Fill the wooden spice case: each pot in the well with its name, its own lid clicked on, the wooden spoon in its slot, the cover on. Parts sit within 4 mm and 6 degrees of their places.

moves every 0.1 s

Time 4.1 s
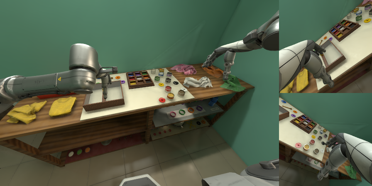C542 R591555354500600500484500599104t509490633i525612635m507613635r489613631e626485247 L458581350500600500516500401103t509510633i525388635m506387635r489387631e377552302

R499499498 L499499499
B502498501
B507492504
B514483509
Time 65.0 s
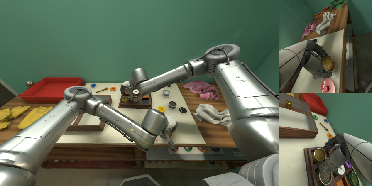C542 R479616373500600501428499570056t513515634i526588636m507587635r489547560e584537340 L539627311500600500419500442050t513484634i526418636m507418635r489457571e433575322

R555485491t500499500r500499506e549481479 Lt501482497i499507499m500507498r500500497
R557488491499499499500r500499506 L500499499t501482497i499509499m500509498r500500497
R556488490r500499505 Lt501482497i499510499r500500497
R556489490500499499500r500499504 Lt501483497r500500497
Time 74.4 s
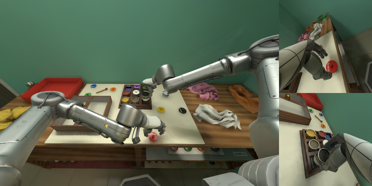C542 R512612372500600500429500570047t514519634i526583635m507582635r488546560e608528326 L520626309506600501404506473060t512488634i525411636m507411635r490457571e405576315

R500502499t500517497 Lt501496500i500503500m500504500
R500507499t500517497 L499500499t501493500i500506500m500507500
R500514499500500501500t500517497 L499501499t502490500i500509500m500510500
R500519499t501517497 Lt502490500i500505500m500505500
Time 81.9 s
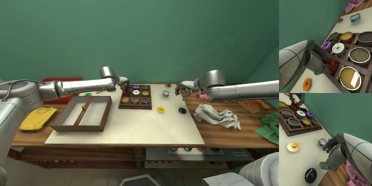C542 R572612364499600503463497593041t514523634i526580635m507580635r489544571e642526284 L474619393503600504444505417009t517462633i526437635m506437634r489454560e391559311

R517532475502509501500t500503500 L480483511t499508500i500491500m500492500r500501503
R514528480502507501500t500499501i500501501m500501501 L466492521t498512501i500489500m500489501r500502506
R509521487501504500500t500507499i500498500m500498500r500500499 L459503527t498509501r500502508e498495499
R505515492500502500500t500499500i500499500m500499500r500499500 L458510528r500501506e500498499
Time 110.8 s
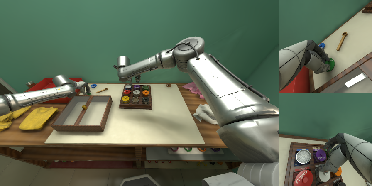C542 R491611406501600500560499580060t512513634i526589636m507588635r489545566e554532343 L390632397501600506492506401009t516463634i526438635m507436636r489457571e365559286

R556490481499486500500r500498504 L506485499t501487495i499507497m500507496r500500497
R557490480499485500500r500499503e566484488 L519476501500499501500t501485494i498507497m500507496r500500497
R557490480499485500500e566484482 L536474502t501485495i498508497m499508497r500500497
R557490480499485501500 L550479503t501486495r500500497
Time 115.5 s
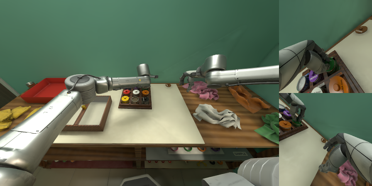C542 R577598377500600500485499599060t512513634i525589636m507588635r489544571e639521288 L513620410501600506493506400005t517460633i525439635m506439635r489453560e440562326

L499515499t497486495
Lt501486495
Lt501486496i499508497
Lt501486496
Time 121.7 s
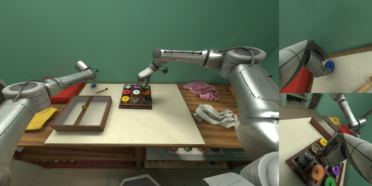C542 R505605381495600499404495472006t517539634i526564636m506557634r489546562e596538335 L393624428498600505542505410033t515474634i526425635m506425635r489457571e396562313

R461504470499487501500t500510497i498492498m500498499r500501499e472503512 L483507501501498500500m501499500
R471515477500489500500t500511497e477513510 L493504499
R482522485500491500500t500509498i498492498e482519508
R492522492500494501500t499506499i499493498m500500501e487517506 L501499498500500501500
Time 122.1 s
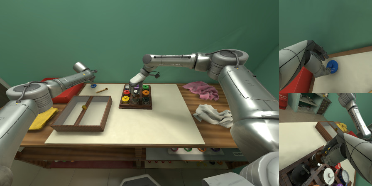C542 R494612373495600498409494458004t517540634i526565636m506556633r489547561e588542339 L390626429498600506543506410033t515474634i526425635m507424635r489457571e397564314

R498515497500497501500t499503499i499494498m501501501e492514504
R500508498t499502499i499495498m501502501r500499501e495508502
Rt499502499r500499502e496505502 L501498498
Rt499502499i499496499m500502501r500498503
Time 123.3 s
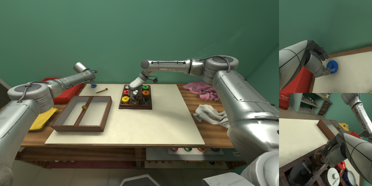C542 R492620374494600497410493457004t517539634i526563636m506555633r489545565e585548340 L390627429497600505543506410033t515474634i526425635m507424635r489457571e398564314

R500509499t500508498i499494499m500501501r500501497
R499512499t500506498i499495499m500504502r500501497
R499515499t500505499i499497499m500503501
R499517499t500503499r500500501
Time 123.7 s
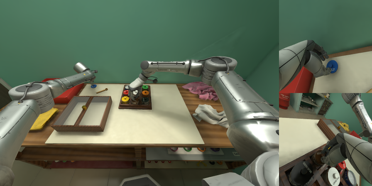C542 R492621375495600497410494457006t517539634i526564636m506558634r489546562e584549341 L390626430497600506543506410033t515474634i526425635m507424635r489457571e398565315

Ri499497499
Rt500502500m500501501r500499503
Rt500505499i499495498m500499500
Rt501509498i498493498m500497499
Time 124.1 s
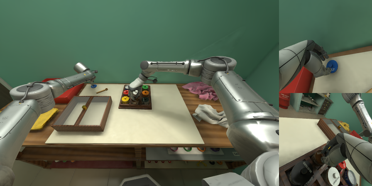C542 R492621375495600498410495457006t517540633i526564636m507558635r489545565e583549341 L390627430497600506543506410033t515474634i526425635m507424635r489457571e398565315

R499513499t500506499i499495499m500498499r500500499 L500503500t500498500i500503500m500502500
R499505498t500501500i500499500m500501500e498502501 L500511500t501494500i500506500m500506500
R499500498t500499500i500501500m500503501 L500517499t501491500i500509500m500509500
R499499499t500499500 L500515498t502490500i500510500m500510500
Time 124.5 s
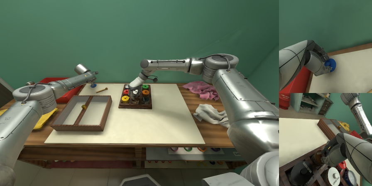C542 R493619374495600497410494457007t517538634i527565636m507558634r489545564e584546340 L390631429497600505543506410019t516467634i526432635m507431635r489457571e399566314

R500495499500501501500t500498500i500501500m500503501 L500507498t501492500i500505500m500505500
R504485497500503500500i500502500m500502500 L501503497t500497500i500505500m500505500
R512477497501506500500t499496500i500504500m500505500 L501502496i500501500m500501500
R527477499501512500500t499492500i499507499m500510500r500499503 Lt500496498i499503499m499502499r500500499
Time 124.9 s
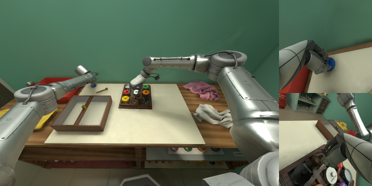C542 R496613374495600498407495463014t516535634i526568636m507563635r489545564e588543339 L390632429497600505543506410010t516463634i526436636m507437635r489457571e400568314

R540482499500517500500t498489500i499508499m500513500r500499505e540479482 Lt501490497i499506498m499504498r500500497
R544487499500519499500t498488500i499509499m500514500r500499505e540478479 Lt501485495i498509497m499506497
R542489499500519499500t498488500i500510500m500512500r500500504e536480478 L502498497t501487496r500500497
R539490498500519499500t498491500i500509500m500510500 L506491497t501488496r500500497
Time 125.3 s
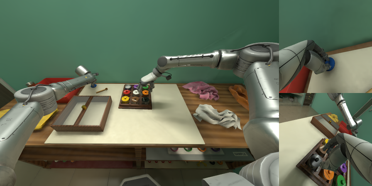C542 R511609374496600499401496486040t514523634i525578635m507578635r489543570e604534330 L390633429497600505543506410006t517460633i525437635m506439633r489457568e399568314

R538489498500519499500t499495500 L514485495t500491497m500503499r500500497
R538490498500519499500i500502500r500500501 L529483492t500491497r500500497
R537490498500519499500 L542485489t500490497r500499497e498491501
R537490498500519499500 L550486488t500489497r500499497e502491502
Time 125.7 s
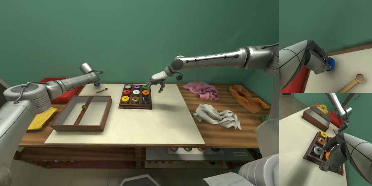C542 R529604373497600500402497517050t513518634i526584635m507584635r489544571e618527319 L404626426497600506543507410006t517461633i525437635m506439634r489456563e396564313

R537491499500519498500 L552487488t500487496i499509497m500504499e506493503
R538491499500519498500 L552488488t500487495m500504498r500499498e510495505
R538490499500519499500 L551488488t500486495i498511496m500505498e514496508
R540490498500519499500 L552488488t500486495r500499499e517496509
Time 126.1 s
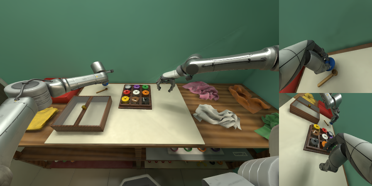C542 R545601374498600501410498544050t513517634i526584635m507584635r489544571e627521307 L426621421497600506543507410005t517460633i526437635m506440634r489455561e397561314

R540491498499518499500 L552487488t500487495r500498499e519495510
R539492498499517499500 L552488488t500487495
R534494499500514499500 L552488488t500487495
R526498499500509499500 L551488488t500486495
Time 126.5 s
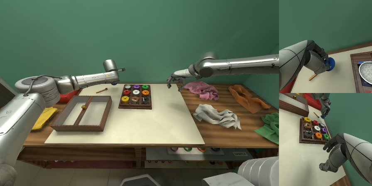C542 R561598373499600500422499563050t513517634i526584635m507584635r489544571e635520295 L448616417497600506543506410005t517460633i526437635m506440634r489453560e404559318

R516501499500505499500 L550489488t500486496e528495511
R506501499 L549490489t500486496
R501499499500501499500 L546493489t500486495
L539497490t499486495
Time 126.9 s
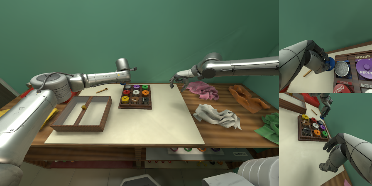C542 R564599373500600500425500566050t513517634i526584635m507584635r489544571e636521292 L468613413497600506543506410005t517460634i526437635m506440634r489453560e415558322

L530501492t499486495
L519505495t499487495
L510506497t499487495
L504504498t499487495
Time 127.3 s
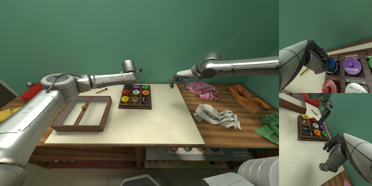C542 R564599373500600500425500566050t513517634i526584635m507584635r489544571e636521292 L475615411497600505543506410005t517460633i526437635m506440634r489453560e421560323

L500501498t499487495
Lt499487495
Lt499487495
Lt499487496
Lt499487496
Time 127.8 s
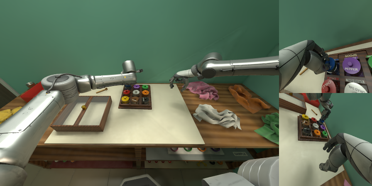C542 R564599373500600500424500566050t513517634i526584635m507584635r489544571e636521292 L475616411497600505543506410005t517460633i526437635m506441634r489453560e422560323

R499499498 Lt499487496
Lt499486495
Lt499486495
R499499498 Lt499486495
Lt498486495
Lt498486495
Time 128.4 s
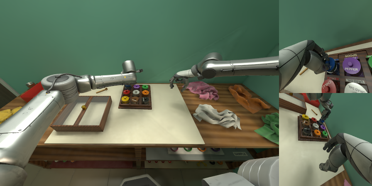C542 R564599373500600500424500566050t513517634i526584635m507584635r489544571e637521292 L475616411497600505543506410005t517460633i526437635m506441634r489453560e422560323

L499501498t498486495
L499504497501500499500t498486495e500501500
L498506497t498487495
L498506498t498487495
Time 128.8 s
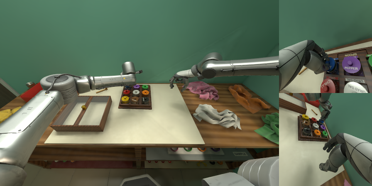C542 R564599373500600500424500566050t513517634i526584635m507584635r489544571e637521292 L475618411498600506543507410005t517460633i526437635m506441634r489453560e421560323

L499507498t498487495
L500507499t498487496
L500507499t498487496
L499508499t498487496
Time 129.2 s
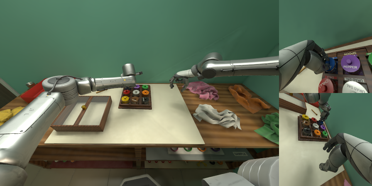C542 R564598373500600500424500566050t513517634i526584635m507584635r489544571e637521292 L475620411498600506543507410005t517460633i526437635m506441634r489453560e421562323

L499512498t498487496
L499515499t498487496
L499516499t501486495i498509497
R499500501 Lt501486495
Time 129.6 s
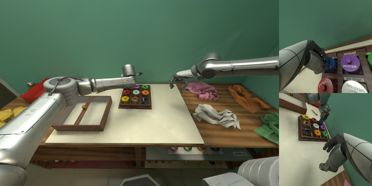C542 R564598374500600500424500566050t513517634i526584635m507584635r489544571e636521294 L475621412498600507543507410004t517459633i526437636m506440634r489453560e421563324

Lt501486495i498510497
Lt501486496
Lt501488496i498509497
L499509500t500495499i499504499m500502500
L499501500t500501500i500499500m500499500
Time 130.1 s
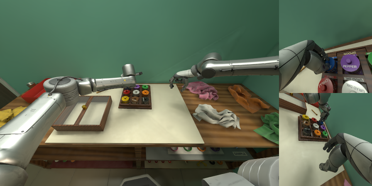C542 R564599374500600500424500566050t513517634i526584635m507584635r489544571e636521294 L475620412499600506543506410005t517460633i526436636m506440634r489453560e421563324

L499499499
L499499498i500499500m500499500
L499494497t500501500i500499500m500499500
L499489498t500502500i500498500m500497500
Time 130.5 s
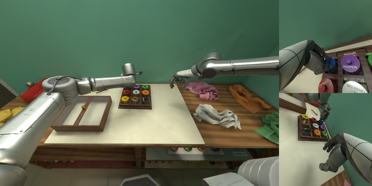C542 R564598373500600500425500566050t513517634i526584635m507584635r489544571e637520292 L475620411498600506543506410008t517461633i526434636m506439634r489453560e421562323

L499485499t499507500i499493499m500492500r500501502
L499486499t499507501m500491501r500502505e503491502
L499487499t499506501i500496500r500501506e503490502
L500487498r500501506
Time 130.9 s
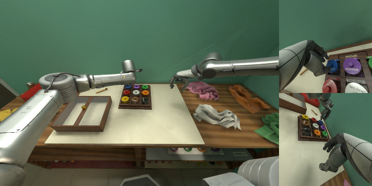C542 R564599373500600500424500566050t513517634i526584635m507584635r489544571e637521292 L475614411498600506543506410023t515469634i525428635m506430635r489455566e421559323

L499491498r500501505
Lt500501500m501499501r500502504
L499499499r500501503
hold
hold
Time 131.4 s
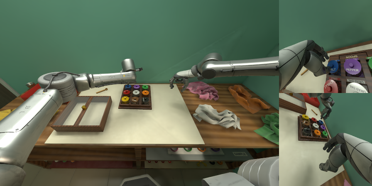C542 R564599373500600500424500566050t513517634i526584635m507584635r489544571e637521292 L475613411498600506543506410025t515470634i526428636m507428636r489457571e420558323

hold
Lt500501500i500499500
Lt499508502i499491502m499507495
Lt496521502i496476502m498520479
Lt495532500i495467500m499521462
Lt495531498i494471497m501515456
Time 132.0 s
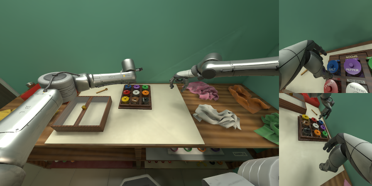C542 R564599373500600500424500566050t513517634i526584635m507584635r489544571e637521292 L475613411498600506543506410047t512490636i522404638m505448613r489457571e420558323

Lt497520497i494484496m501505472
Lm501502488
Li498498499m500500494
hold
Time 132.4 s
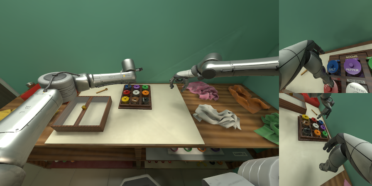C542 R564599373500600500424500566050t513517634i526584635m507584635r489544571e637521292 L475613411498600506543506410070t509510633i517392636m507454583r489457571e420558323

L495500498t500497501i499500500
L483502497500499500500t501494501i500504500m500500499
L468505497500498500500t502491501i500508500
L453508496500497500500t502490500i500510500
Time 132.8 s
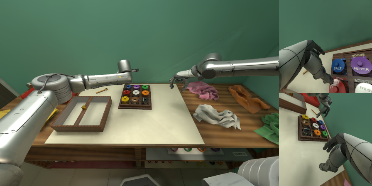C542 R564599373500600500424500566050t513517634i526584635m507584635r489544571e636521292 L466615410497600506545507411059t510502634i516398636m506453580r489457571e415559322

L445509495501496500500t502491500i500510500e464503488
L442510494501495500500t502491500i500510500
L442510495500495501500t502491500i500510500
L443510495500495501500t502491500i500510500
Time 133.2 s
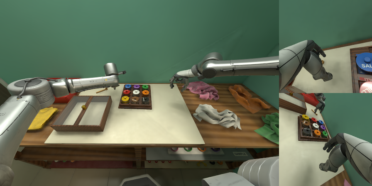C542 R564598373500600500425500566050t513517634i526584635m507584635r489544571e637521292 L443618409496600507551508414041t512490634i516411636m506453580r489457571e400560316

L443511495500495501500t502491500i500510500e471504483
L441512494501495501500t502491500i500511500e471503482
L443511495501495500500t502491500i500511500e475503484
L449512495500496500500t501493500i500506500
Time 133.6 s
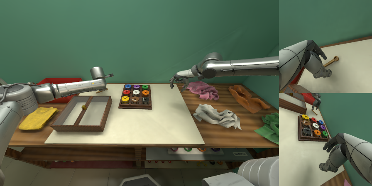C542 R564598373500600500424500566050t513517634i526584635m507584635r489544571e637521292 L419624407496600507557508418024t514479634i517424636m507453580r489457571e387561308

L458511496500497500500t501492500i500504500
L471510497t500500499i500505499
L482508497501499501500t500495499i501510498m500500498r500500498
L493504498t500499500i499501500m500499500r500500501
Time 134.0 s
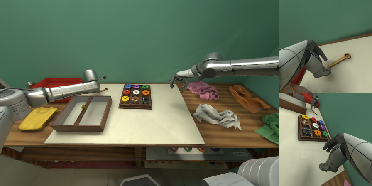C542 R564598373500600500425500566050t513517634i526584635m507584635r489544571e637521292 L409628406495600507558509419017t514475634i517430635m507453580r489457571e382564304

Lt500497500i499497500m500500501r500500501
Lt500499500i500499500m500500501r500500501
Lt500498500i500498500
L499499499
hold
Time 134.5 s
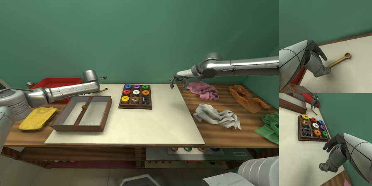C542 R564598373500600500424500566050t513517634i526584635m507584635r489544571e637521292 L408628406494600508558509419015t515472634i517428635m507453580r489457572e382564304

Le503509501
L500499499e504521499
Le505530497
Le507533497
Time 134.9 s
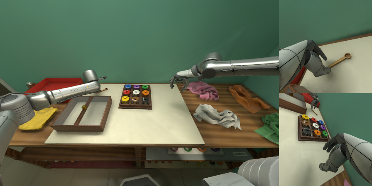C542 R564599373500600500424500566050t513517634i526584635m507584635r489544571e637521292 L408628406495600507558509419015t515471634i517428635m507453580r489457572e382571303

Le509532497
Le510528498
hold
L499500498
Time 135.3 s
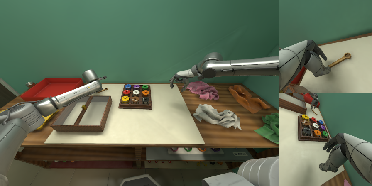C542 R564598373500600500424500566050t513517634i526584635m507584635r489544571e637521292 L408628406495600507558509419015t515471634i517428635m507453580r489457572e384581301

hold
hold
hold
L498508499501500497500t500499500i499502500
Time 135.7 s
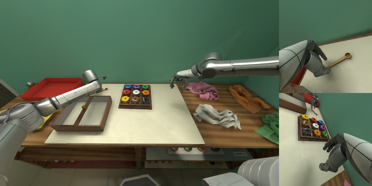C542 R564598373500600500424500566050t513517634i526584635m507584635r489544571e637521292 L408628406495600508558509419015t515471634i517428635m507453580r489457572e384581301

L497516500503501495500t501495500i500505500
L497517499503501496500t501492500i500508500
L498512499503501497500t502490500i501505500
L499506498502500498500t500497500i500505500
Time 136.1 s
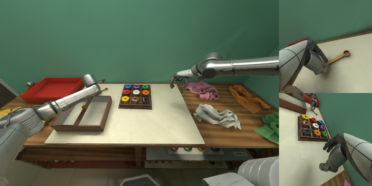C542 R564598373500600500424500566050t513517634i526584635m507584635r489544571e637521292 L408635406501599511558509419002t516463634i517434635m507453580r489457572e383585298

L499503498t500498500i500505500
L500501499500500499500t500501500i500502500
Lt500494499i501506498m500500499r500500499
Lt501488496i502512495m500500496r500500497
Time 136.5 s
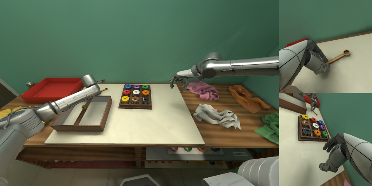C542 R564598373500600500424500566050t513517634i526584635m507584635r489544571e637521292 L408635406502599512558508419000t517462634i517438635m507453580r489457571e383586298

L500499499t502484495i503515494r500500497
L500490499t501484495m500500497r500500497
L500479499501501500500t501484495m500500497r500500497
L500470498501507500500t501485495m500500497r500500497
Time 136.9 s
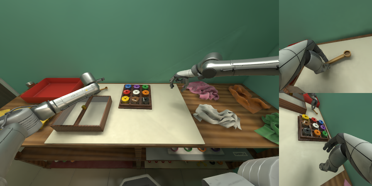C542 R564598373500600500424500566050t513517634i526584635m507584635r489544571e637521292 L408630406502599512557509418000t517460634i518439635m507453575r489456567e382584298

L502468496500514500500t501485495m500500497r500500497
L506469493500518500500t501485495m500500497r500499497
L510472490500520500500t501485495m500500497r500499497
L514478487500520500500t502485495m500500497r500499497
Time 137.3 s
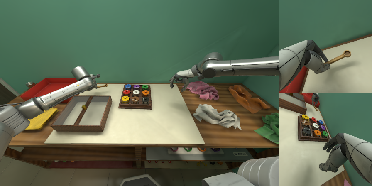C542 R564598373500600500424500566050t513517634i526584635m507584635r489544571e637521292 L411618403504599511533509406000t517460634i518439635m507453571r489455563e376577295

L517482485500519499500t502485495m500500497
L519488484499519499500t502485495m500499497r500499498e489488492
L519492483499519499500t502485495
L519496482500520500500
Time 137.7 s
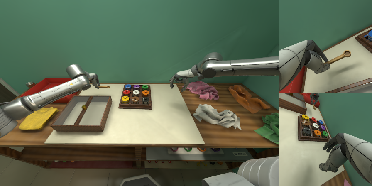C542 R564598373500600500424500566050t513517634i526584635m507584635r489544571e637521292 L419613397507599509507509401000t517460634i518439635m507452568r489454561e370573291

L519499482500520500500
L520500483500519499500
L519499484499519499500
L519499484499519499500
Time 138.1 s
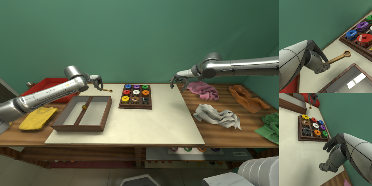C542 R564598373500600500424500566050t513517634i526584635m507584635r489544571e637521292 L428613390509599507478509403000t517460634i518439635m507452568r489454560e367571288

L519499484500520499500
L518500484500519500500
L518500483500519500500
L518500484500519500500
